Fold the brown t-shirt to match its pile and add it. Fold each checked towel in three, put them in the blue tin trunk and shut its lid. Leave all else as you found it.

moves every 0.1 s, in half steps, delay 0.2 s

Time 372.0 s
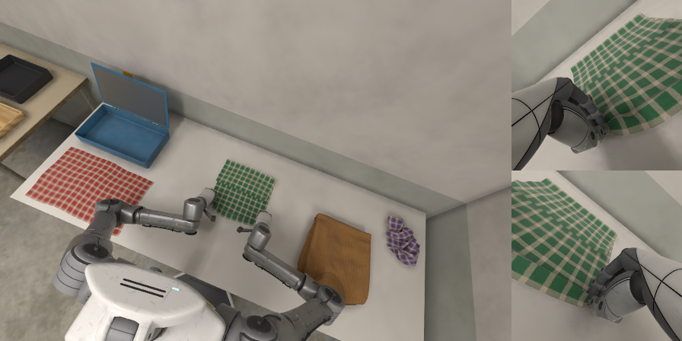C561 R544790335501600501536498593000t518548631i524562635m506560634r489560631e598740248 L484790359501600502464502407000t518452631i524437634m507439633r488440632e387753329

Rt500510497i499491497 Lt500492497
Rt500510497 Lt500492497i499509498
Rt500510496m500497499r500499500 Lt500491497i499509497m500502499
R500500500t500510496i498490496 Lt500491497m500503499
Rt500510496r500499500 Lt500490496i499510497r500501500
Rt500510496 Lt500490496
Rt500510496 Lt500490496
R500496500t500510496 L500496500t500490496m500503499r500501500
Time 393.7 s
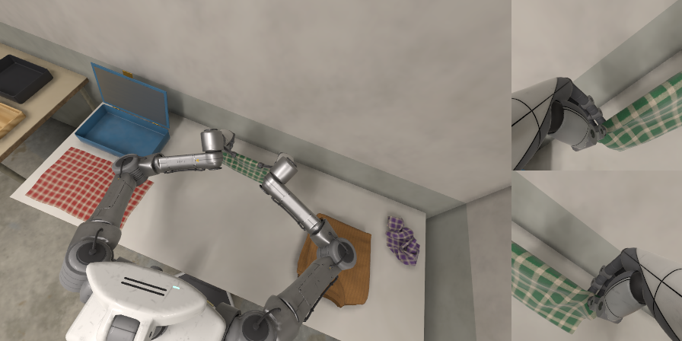C561 R558733380500600500536500593000t518547632i525562635m507563635r489558631e598705285 L500733402500600500464500407000t518453632i525439635m506437636r489444632e411717360

R503544505t501514494 L500546504t501484493
R500540500t501514494 L500542500t501484493
R498538496t501514494 L499538498t501484493
R497534495502500499500t501514494 L497534495502500499500t501484493
R494532489504500498500t501514494 L494530489504500498500t501484493
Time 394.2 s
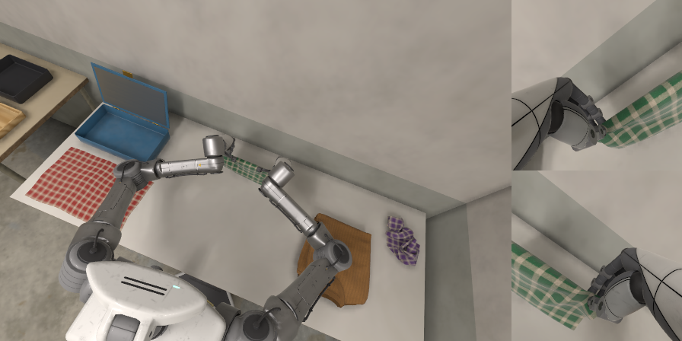C561 R558746382500600500536500593000t518547632i525562635m507563635r489558631e597711284 L501746404500600500464500407000t518453632i525439635m506437636r489444632e410723357

R494528483506500499500t501514494 L494528483504500498500t501484493
R491528478506500499500t501514494 L491528478505500497500t501484493
R493526477505500497500t501514494 L490526476505500497500t501484493
R490528476505500497500t501514494 L490528476506500499500t501484493
R490528476505500497500t501514494 L490528476506500499500t501484493e485518488
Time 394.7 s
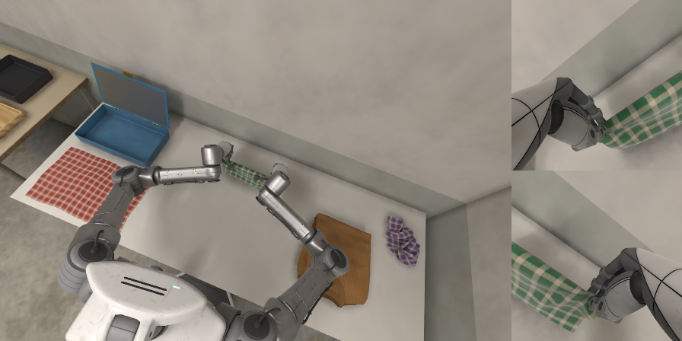C561 R557754379501600503536497593000t518547632i525562635m507563635r489558631e597717280 L500754401502600503464504407000t518453632i525439635m506437636r489444632e407729354

R490528476506500499500t501514494 L490528476505500497500t501484493
R489526474506500499500t501514494e502520478 L489528474505500497500t501484493
R490528472507500496500t501514494 L490528472507500496500t501484493
R489528470507500496500t501514494 L488528472507500496500t501484493
R489526470508500498500t501514494 L489528470508500498500t501484493
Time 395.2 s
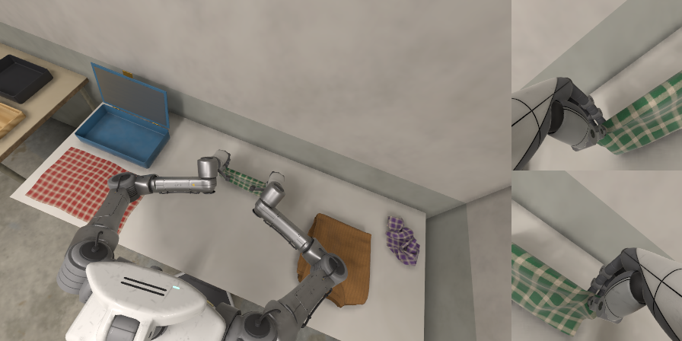C561 R555762373503600509536490593000t518547632i525562635m507563635r489558631e598724274 L497762395503600509464510407000t518453632i525439635m506437636r489444632e402735350

R489528470508500498500t501514494 L489526470510500497500t501484493
R489528470509500495500t501514494 L489526470509500495500t501484493
R487526471509500495500t501514494 L487528471507500496500t501484493
R487526471509500495500t501514494 L487528471510500497500t501484493
R489528470510500497500t501514494 L489528470510500497500t501484493
